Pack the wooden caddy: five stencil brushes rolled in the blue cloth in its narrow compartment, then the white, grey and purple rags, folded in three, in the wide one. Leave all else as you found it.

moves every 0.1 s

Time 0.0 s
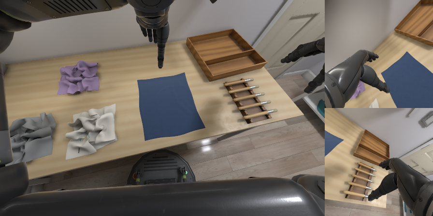C564 R603566311500600500494500600096t515488623i521606624m504606625r487607622l472604602e629515212 L499562330500600500506500400096t515512623i521394624m504394625r487393622l472396602e422524299 E497554

R499499499 L499499499
B497497501
B491490505
B482481511
R502498497 B473471517
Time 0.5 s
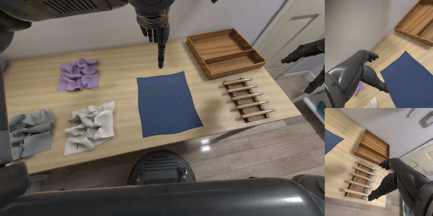C564 R604566310500600499494501600096t515488623i521606624m504606625r487607622l472604602e630515210 L500562329500600499506499400096t515512623i521394624m504394625r487393622l472396602e423524297 E497554

B466462520
B461456523
B457452526
B456450527
B457451526
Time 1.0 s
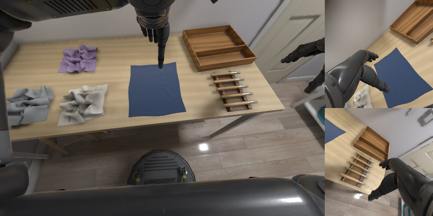C564 R603566311500600500494500600096t515488623i521606624m504606625r487607622l472604602e626516213 L500562330500600500506500400096t515512623i521394624m504394625r487393622l472396602e420524302 E497554

B460455524
B464460522
B471467518
B479477513
B488487507
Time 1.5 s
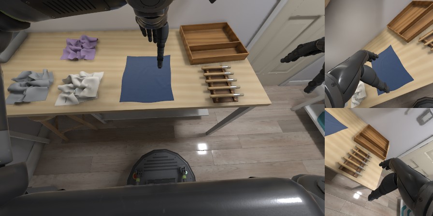C564 R602566311500600500494500600096t515488623i521606624m504606625r487607622l472604602e627515213 L499562330500600500506500400096t515512623i521394624m504394625r487393622l472396602e420525300 E497554

hold
hold
hold
hold
hold
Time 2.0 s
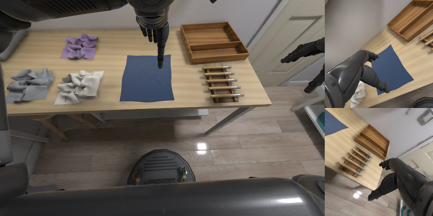C564 R603566311500600500494500600096t515488623i521606624m504606625r487607622l472604602e630515212 L499562330500600500506500400096t515512623i521394624m504394625r487393622l472396602e422524298 E497554

hold
hold
hold
hold
hold
hold
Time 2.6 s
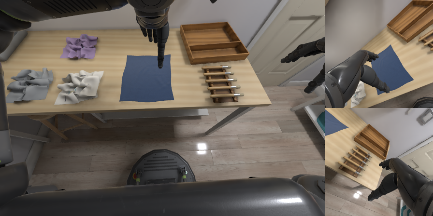C564 R603566311500600500494500600096t515488623i521606624m504606625r487607622l472604602e629515212 L499562330500600500506500400096t515512623i521394624m504394625r487393622l472396602e422524299 E497554

R497501503t500505501i500495501m500495500r500495500l500497502 L495500498
R494503508t500510501i500490501m500489500r500489500l500492504 L489501498500501500500
R491505514t500511501i500488501m500488500r500488500l500491504 L482503498
R489507519t500513500i500488500m500488500r500488500l501492504 L478504498500502500500
R486509524t500512500i500489500m500488500r500488500l501494503 L472505497
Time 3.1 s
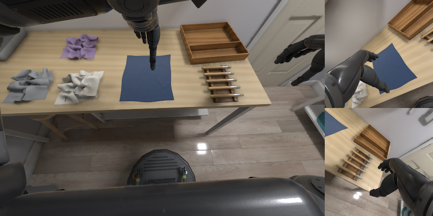C564 R600569317500600500494500600073t515503624i521590626m504591625r488591622l472594607e631516219 L493564329500600500504500400096t515512623i521394624m504394625r487393622l472396602e416526297 E497554

R484511527t500512500i500489500m500488500r500488500l500491502 L468505496500502500500
R483512530t500513500i500489500m500488500r500488500l500490502 L464506495500502500500
R483513531t500512500i500489500m500488500r500488500l500489500e501503539 L463507495500503500500
R482513531t500510500i500489500m500489500r500489500 L462507495e465509480
R482513531t500503500i500494500m500495500r500495500 L462507495500502500500e464508477
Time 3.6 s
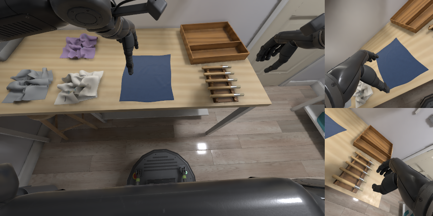C564 R592575332500600499494501600038t515520624i521573626m504573625r488573622l473578609e632518237 L476567327500600500501500400096t515512623i521394624m504394625r487393622l472396602e400531290 E497554

R482512531t500502500i500496500m500496500r500497500l499494499 L462506495500502500500
R482513532t500499500i500499500m500499500l500495500 L462507495500503500500
R482513532t500504499i500497499m500498499l500496500 L463507495500503500500
R482513532t500502500i500499500m500499500 L462507495500503500500
R482513531t500503500i500498500m500499500l500499500 L462507495
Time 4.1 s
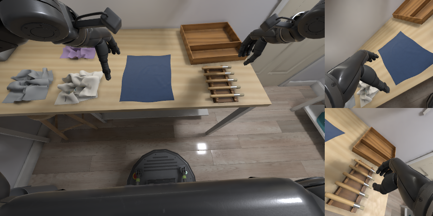C564 R584582348500600499494501600032t515523624i521569625m504570625r488571622l472573609e624509256 L458571325500600500496500400096t515512623i521394624m504394625r487393622l472396602e384537277 E497554

R482512531t500507499i500496500m500498500 L462506495500502500500
R482513531t500501500i500501500m500501500 L463506495500502500500
R483513531t500499500m500501500 L464507495500503500500
R485514528 L465507496
R487516523e486510527 L467506496500502500500
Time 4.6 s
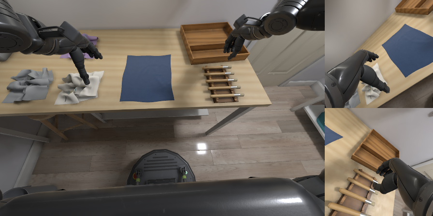C564 R576589363500600499494501600031t515524624i521570625m504570625r488571622l472573609e613508274 L440575323500600500492500400096t515512623i521394624m504394625r487393622l472396602e373543260 E497554

R491518516e494515520 L470504496500502500500
R495520509e497515515 L474504496500502500500
R499520504 L478503496
R500520501 L480503497500501500500
R500517499 L483502498500501500500
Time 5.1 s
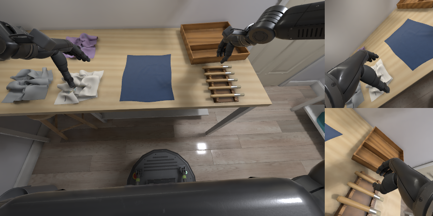C564 R574599366500600500494500600032t515524624i521570625m504570625r488571622l472573609e611513281 L429577322500600500489500401096t515512623i521394624m504394625r487393622l472396602e368545247 E497554

R500514499 L486502498500501500500
R500511499 L490502498500501500500
R501507500 L492501498
R501504499
hold
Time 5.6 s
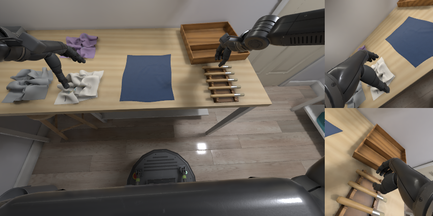C564 R574604366500600500494500600032t515524624i521570625m504570625r488571622l472573609e610516283 L425578322500600500488500401096t515512623i521394624m504394625r487393622l472396602e366546243 E497554

R500499499
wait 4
R500498498 L500498498
hold
R501498499
hold
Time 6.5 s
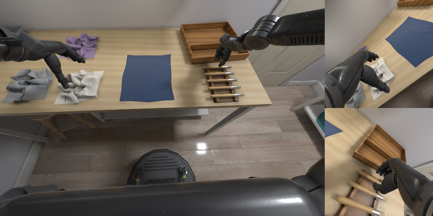C564 R574604366500600500494500600032t515524624i521570625m504570625r488571622l472573609e610515283 L424578321500600500488500401096t515512623i521394624m504394625r487393622l472396602e366546243 E497554

hold
R500499499
R500502499
R500508499
R500514499
R500516500
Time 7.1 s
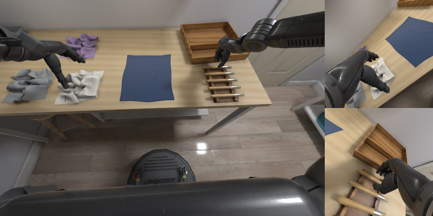C564 R574606366500600500494500600032t515524624i521570625m504570625r488571622l472573609e610517284 L424578321500600500488500401096t515512623i521394624m504394625r487393622l472396602e366546243 E497554

R500515500
R500512500
R500508499
hold
hold
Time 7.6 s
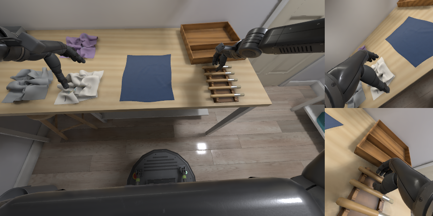C564 R574612366500600500494500600032t515524624i521570625m504570625r488571622l472573609e609520286 L424578321500600500488500401096t515512623i521394624m504394625r487393622l472396602e366546243 E497554

hold
Rt500504500i500495500m500495500r500495500l500495500
hold
Rt500504500i500495500m500495500r500495500l500495500
Rt500503500i500495500m500495500r500495500l500495500
Rt500503500i500495500m500495500r500495500l500495500
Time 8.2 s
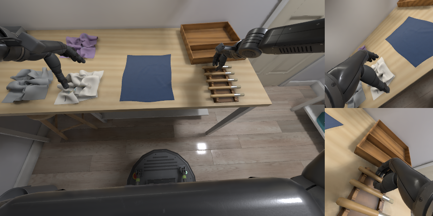C564 R574612366500600500494500600021t515528624i521564626m504564625r488565622l472567609e610520286 L424578321500600500488500401096t515512623i521394624m504394625r487393622l472396602e366546243 E497554

Rt500503500i500494500m500495500r500495500l500495500
Rt500503500i500494500m500495500r500494500l500495500
Rt500504500i500496500m500495500r500495500l500495500
Ri500500499m500501500r500494500l500495500
Rt500501500i500497499m500499500r500494500l500494500
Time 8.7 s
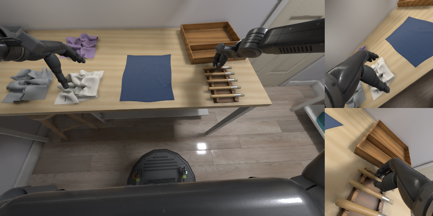C564 R574612367500600500494500600012t515532624i521559626m504559626r488557622l472558609e610520286 L424578321500600500488500401096t515512623i521394624m504394625r487393622l472396602e366546243 E497554

Rt500506498i500494498m500497498
Rm500497499r500498499
Rt500507498m500497499r500497499
Rl501499500
Rt501506499
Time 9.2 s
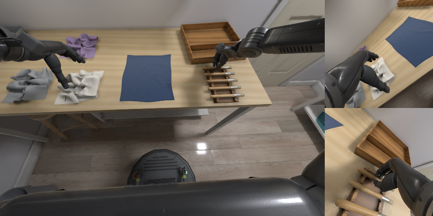C564 R574612367500600500494500600009t515533624i521556625m504557625r487554622l472554609e610519286 L424578321500600500488500401096t515512623i521394624m504394625r487393622l472396602e366546243 E497554

Rr501497499
hold
hold
R501497498
R500493498
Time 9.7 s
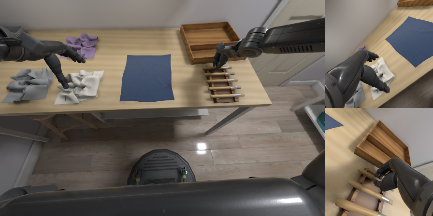C564 R574611367500600500494500600007t515534624i521556625m504557625r488554623l473553609e610519286 L424578321500600500488500401096t515512623i521394624m504394625r487393622l472396602e366546243 E497554

R500489498 L501498499
R499487498t500503499i500497500m500498500l500499500
R499487498t500503499i500497500
R499490498t500503499i500497500m500498500 L500499499
R500494499t499500502i500499501m500497501
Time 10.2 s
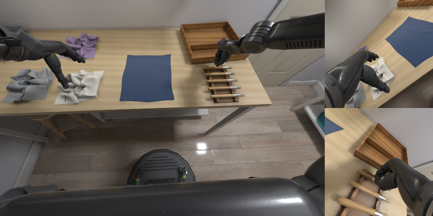C564 R573607366500600500494500600000t516540622i521551624m504554625r488551621l473552609e610517284 L425577321500600500488500401096t515512623i521394624m504394625r487393622l472396602e366546243 E497554

Ri500499501m500496501l500501500
Rt499501501
Rt500505500
Rt500506498i499496499m500498499
Rt501511496i499493497m500497498
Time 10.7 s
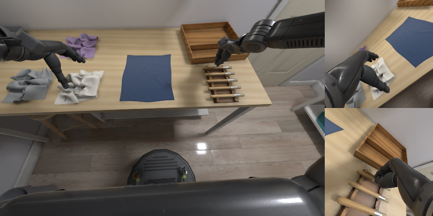C564 R574606366500600500494500600000t515540625i521552626m504550626r488551621l473553609e610516284 L425577321500600500488500401096t515512623i521394624m504394625r487393622l472396602e366546243 E497554

Rt501509497i499494498m500498499
Rt501504499i500497499m500499500
Rt501501499i500499499m500502500r499501500l500501500
Rt501494500i501509501m500509500r499508501l499507501
Rt500486501i500514501m500514501r500514500l498513501
Rt500484501i500518501m500516501l500516500
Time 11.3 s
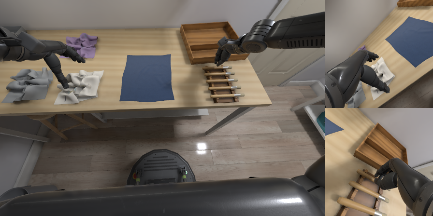C564 R574606366500600500494500600007t515536624i521559626m504558625r487559622l471560610e610516284 L425577321500600500488500401096t515512623i521394624m504394625r487393622l472396602e366546243 E497554

Ri500511499m500512500r501509499
Rr500507500l501506499
Ri500501499
hold
hold
hold
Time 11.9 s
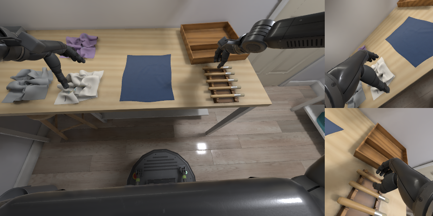C564 R574606366500600500494500600030t515525625i521569625m504570625r488570622l472571609e610516284 L425577321500600500488500401096t515512623i521394624m504394625r487393622l472396602e366546243 E497554

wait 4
R500502499
R501507499
R501511499
R502513499
R501512500
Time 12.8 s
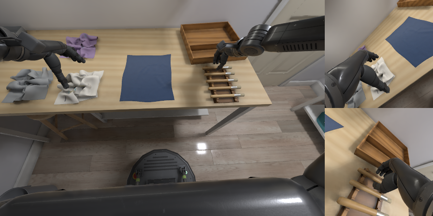C564 R574610366500600500494500600030t515525625i521569625m504570625r488570622l472571609e610518285 L425577321500600500488500401096t515512623i521394624m504394625r487393622l472396602e366546243 E497554

R501511500
R501507500
hold
hold
hold
Rt500504500i500497500m500497500r500497500l500497500
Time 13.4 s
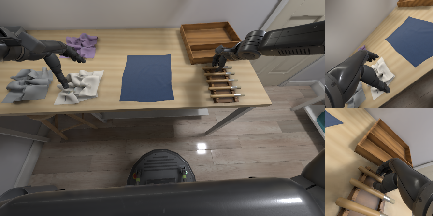C564 R574614366500600500494500600030t515525625i521569625m504570625r488570622l472571609e610520286 L425577321500600500488500401096t515512623i521394624m504394625r487393622l472396602e366546243 E497554

Rt500506500i500495500m500495500r500495500l500495500
Rt500506500i500495500m500495500r500495500l500495500
Rt500505500i500495500m500495500r500495500l501495500
Rt500505500i500495500m500495500r500495500l501495500
Rt500505500i500495500m500495500r500495500l500495500
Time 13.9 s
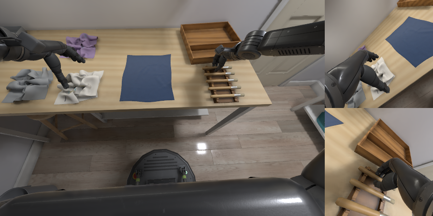C564 R574614366500600500494500600015t515532625i521562626m504562625r488563622l473564609e610520286 L425577321500600500488500401096t515512623i521394624m504394625r487393622l472396602e366546243 E497554

Rt500505500i500495500m500495500r500495500l500495500
Rt500503499i500498499m500499499r500494500l500495500
Rt501507498i500497499m500499499r500499500
Rt501512496i499495498m500498499r500498499
Rt501513496m500497499r500497499
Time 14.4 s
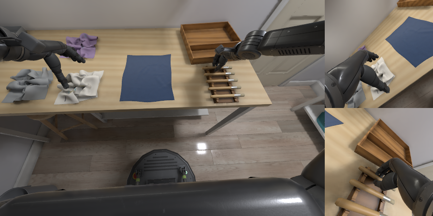C564 R574614366500600500494500600012t515534625i521560626m504561625r487560622l472558609e610520286 L425577321500600500488500401096t515512623i521394624m504394625r487393622l472396602e366546243 E497554

Rt501513496i499493498m500496499r500497499l500499500
hold
Rl500499500
Ri500493498
hold
R500495499
R500488499
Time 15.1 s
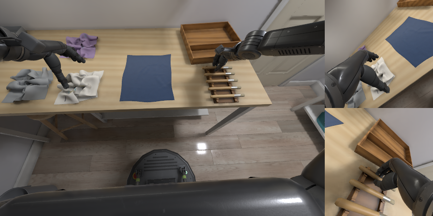C564 R574613366500600500494500600011t515534625i521560626m503560626r487559622l472556609e610520286 L425577321500600500488500401096t515512623i521394624m504394625r487393622l472396602e366546243 E497554

R498480498
R495475498
R485477497e502495495
R471484495e496499503
R460494493e492504510
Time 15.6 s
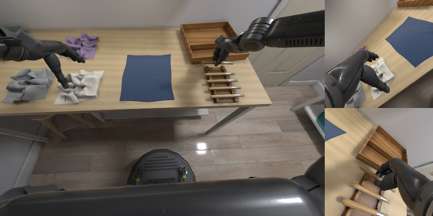C564 R570604365500600500494500600011t516534625i521560626m503560626r487559622l472556609e610517284 L425577321500600500488500401096t515512623i521394624m504394625r487393622l472396602e366546243 E497554

R454497493t499512496e487503514
R452499492e483504517
R452499491e483508518
R452499492e480508519
R452498492e475503519
